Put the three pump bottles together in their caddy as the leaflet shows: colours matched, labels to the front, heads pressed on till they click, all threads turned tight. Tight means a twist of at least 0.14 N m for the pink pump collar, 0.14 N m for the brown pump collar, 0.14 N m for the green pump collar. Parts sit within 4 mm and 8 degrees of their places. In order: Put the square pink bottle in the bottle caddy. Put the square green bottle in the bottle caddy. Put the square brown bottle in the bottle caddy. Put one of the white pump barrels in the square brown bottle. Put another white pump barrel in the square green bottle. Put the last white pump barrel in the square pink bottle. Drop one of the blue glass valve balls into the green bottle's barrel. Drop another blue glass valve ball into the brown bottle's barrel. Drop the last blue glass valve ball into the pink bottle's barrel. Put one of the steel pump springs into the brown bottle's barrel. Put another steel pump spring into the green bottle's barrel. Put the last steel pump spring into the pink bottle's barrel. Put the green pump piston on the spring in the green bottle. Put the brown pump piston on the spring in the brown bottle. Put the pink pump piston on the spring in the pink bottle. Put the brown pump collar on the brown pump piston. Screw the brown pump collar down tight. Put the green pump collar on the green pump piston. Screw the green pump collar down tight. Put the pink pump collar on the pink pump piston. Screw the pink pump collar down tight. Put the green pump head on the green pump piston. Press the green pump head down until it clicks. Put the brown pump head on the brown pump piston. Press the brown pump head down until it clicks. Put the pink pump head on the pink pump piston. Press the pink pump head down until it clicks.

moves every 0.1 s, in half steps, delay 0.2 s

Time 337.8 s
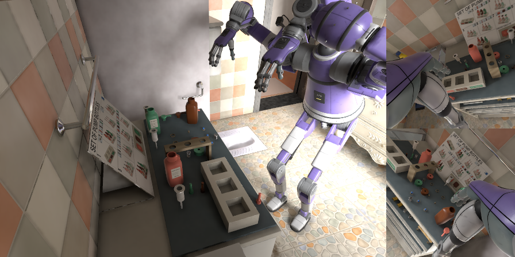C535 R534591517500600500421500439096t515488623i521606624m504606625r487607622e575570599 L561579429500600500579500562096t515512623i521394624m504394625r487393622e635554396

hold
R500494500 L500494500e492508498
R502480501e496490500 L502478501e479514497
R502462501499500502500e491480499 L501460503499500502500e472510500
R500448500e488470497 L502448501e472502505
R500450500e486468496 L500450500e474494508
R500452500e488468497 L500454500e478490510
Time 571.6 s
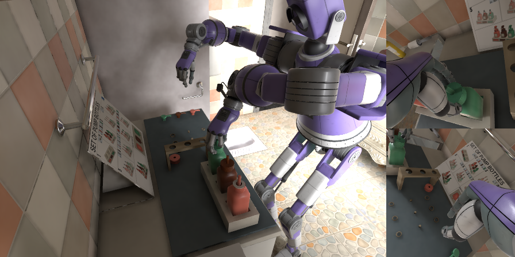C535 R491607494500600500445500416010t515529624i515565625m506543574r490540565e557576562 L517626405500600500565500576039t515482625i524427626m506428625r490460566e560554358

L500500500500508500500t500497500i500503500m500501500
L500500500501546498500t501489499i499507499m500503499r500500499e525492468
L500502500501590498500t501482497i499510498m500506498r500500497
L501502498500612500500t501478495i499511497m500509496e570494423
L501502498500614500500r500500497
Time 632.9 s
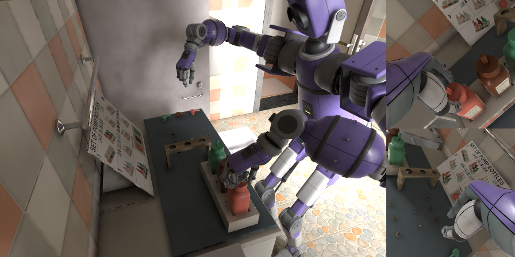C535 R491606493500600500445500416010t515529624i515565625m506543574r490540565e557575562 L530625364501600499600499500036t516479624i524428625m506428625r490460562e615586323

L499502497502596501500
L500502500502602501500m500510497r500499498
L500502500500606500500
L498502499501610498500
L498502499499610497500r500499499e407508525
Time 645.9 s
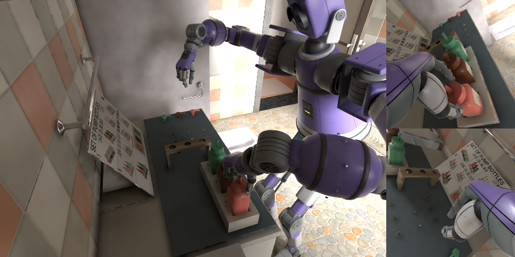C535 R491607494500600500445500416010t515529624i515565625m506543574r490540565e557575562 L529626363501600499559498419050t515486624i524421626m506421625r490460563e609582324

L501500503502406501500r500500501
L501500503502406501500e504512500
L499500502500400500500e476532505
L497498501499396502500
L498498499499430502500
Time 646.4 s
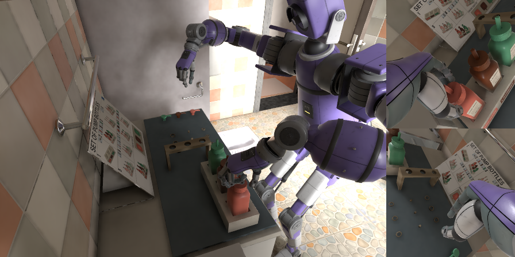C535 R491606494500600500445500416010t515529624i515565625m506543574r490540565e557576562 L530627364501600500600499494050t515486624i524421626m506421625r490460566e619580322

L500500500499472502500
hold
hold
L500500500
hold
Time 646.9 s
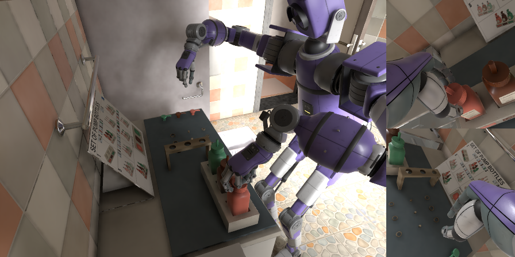C535 R491607493500600500445500416010t515529624i515565625m506543574r490540565e557575562 L530626364499600500594501535050t516486624i524421626m506421625r490460566e612585324

Lt499495500i499505500m500505500
hold
Lt500495500i500505500m500505500
Lt500496500i500505500m500505500
Lt500501500i500506500m500505500
L500500500500502500500i500500499m500502500
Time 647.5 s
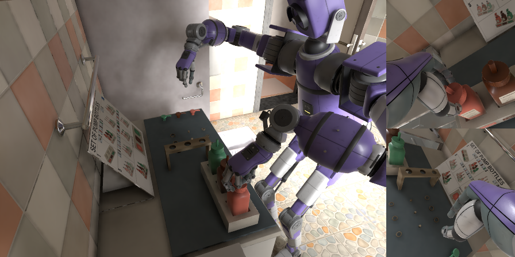C535 R491607494500600500445500416010t515529624i515565625m506543574r490540565e557575562 L529626364500600500594500535040t515481624i524426626m506426625r490460566e611585324

Lt501492499i500503499m500502499r500500499
Lt501482497i499505499m500504498r500500497
L500502500501520498500t502477495i499510498m500508497
L500502500501562498500t502480495r500500497
L500502500500592500500t501480495i499512497m500510497r500500497
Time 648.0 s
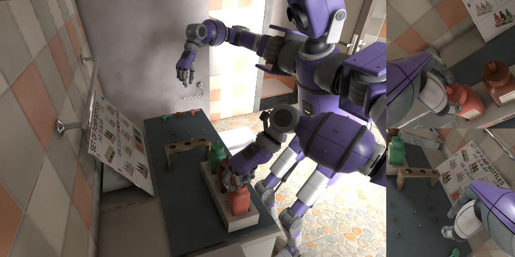C535 R491607494500600500445500416010t515529624i515565625m506543574r490540565e557575562 L529626364500600500595500532037t515480624i524427625m506428625r490460564e612585324

L500502500500598500500i499512498r500500497
L500500500502598501500r500500497
L500500500502596501500
L499502497500600500500r500499497
L498502499500606500500e439512509
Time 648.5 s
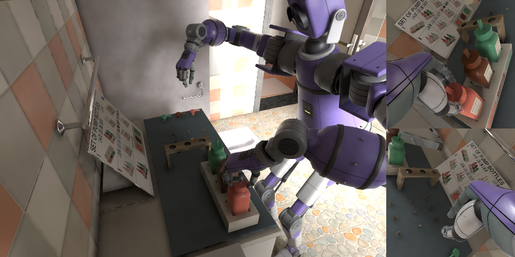C535 R491607494500600500445500416010t515529624i515565625m506543574r490540565e557575562 L530626364501600500589500453036t515479624i524428625m507429625r490460559e619583323

L500502500500612500500
L500500500500606500500r500499499
L500500500500580500500
L500500500498554499500e453494514
L502500501498544499500
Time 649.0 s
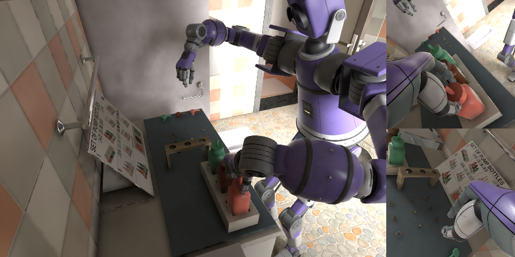C535 R491607494500600500445500416010t515529624i515565625m506543574r490540565e557575562 L529627364500600501514501401036t515479624i524428626m507429625r490458557e602586326

L500500500498542499500
L498500499500542500500
L500500500500544500500
L500500500497542501500
L501500498497536501500
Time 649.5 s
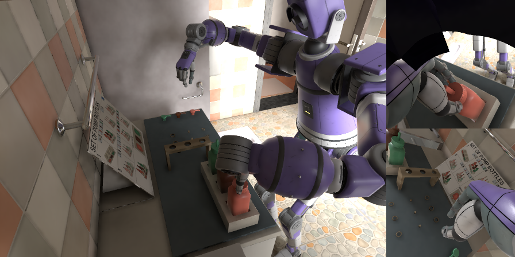C535 R491607494500600500445500416010t515529624i515565625m506543574r490540565e557576562 L529627364500600501473501404036t517479624i524427626m506429625r490458556e591586330

L501500498t495480495m500508498r500499499
L501500498498508499500
L501500498500498500500t492481495
hold
hold
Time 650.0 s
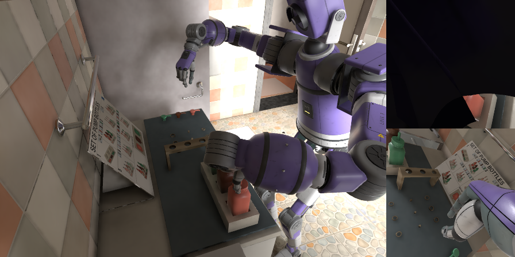C535 R491607494500600500445500416010t515529624i515565625m506543574r490540565e557576562 L529627364500600500454500411035t521479624i524427626m505430625r490457556e585586333

L500500500t492481495
hold
Ri500501500 Lt491481495
Rt500493502i500509502m500501507
Rt500479503i502523503m499506527
Rt500467500i506532500m499531545 Lt490481495
Rt500468497i506527497m500553540
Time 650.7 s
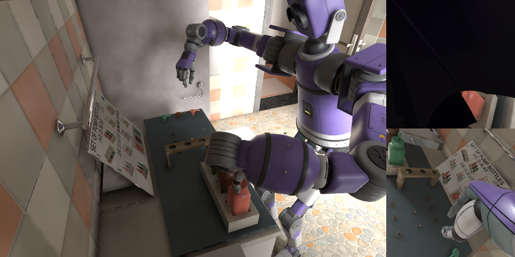C535 R491607494500600500445500416013t515527625i515568626m506543576r490540565e557576562 L529627364500600501456500410035t519479624i524427626m505430625r490457555e586586332

Rt500479496i503517496m501548520
Ri503508498m500530503
Rm501515500
hold
Lt491481495m501508497
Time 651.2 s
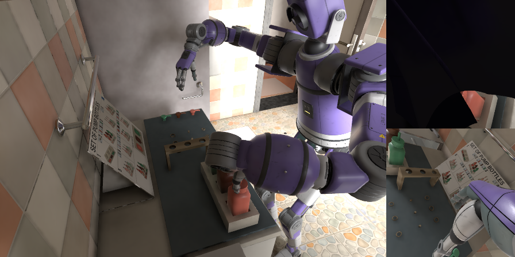C535 R491607494500600500445500416096t515489623i522605624m506598625r490540565e557576562 L529627364500600500456500410036t517479624i524427626m505430625r490457555e586586332

R490506506t500505501i500495501m500491500 Lt495490498i500506499m501504499
R471520513t500511501i500489501m500488500 Lt501500500i500500501m500501500
R446536524t500513501i500488501m500488500 Lt500501500i500499500m500499500
R423548534t500513500i500489500m500489500 Lt500501500i500499500m500498500
R409562542t500512500i500489500m500488500 Lt499501500i500498500m500498500
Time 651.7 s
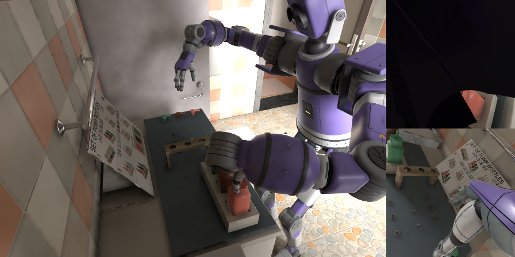C535 R489608495500600500445500416090t515494624i523599626m506597625r490540565e556575562 L529627364500600500456500410037t517480624i524426626m505429625r490457555e586586332

R405572544t500513500i500490500m500488500 Lt499502500i500497500m500497500
R408582544t500512500i500489500m500489500 L501486498t499506500i500495500m500493500r500502504
R415592539t500504500i500495500m500495500 L502462497500498500500t499504500i499496499m501494500r500501505
R434598531t500503500i500495500m500496500 L511434485500486500500t499502500r500501506
R455598522t500498500i500499500m500499500 L526416467500466500500r500501506
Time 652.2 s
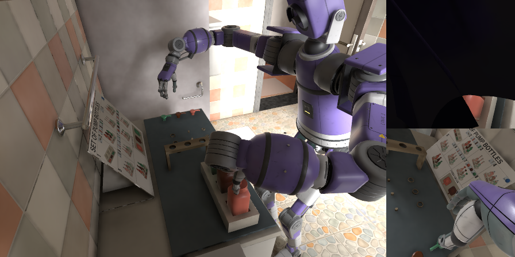C535 R466625505501600500445500416051t515514624i523581626m506579626r490540565e544574556 L529626364500600500455500411045t516484624i524422626m505424625r490458556e586586332

R475582511t500503499i500497499m500497499 L543420442500442500500t499500500
R491558504t500501500i500498500m500499500 L562444418500420500500r500501503e626472455
R497532501t500502500m500499500e491502492 L571468405503408499500i500501500e654476462
R500514500t500506500i500497500m500497500r500500499 L576482401503402499500r500500501
Rt500501500i500499500m500501500r500500501 L572490403500404500500
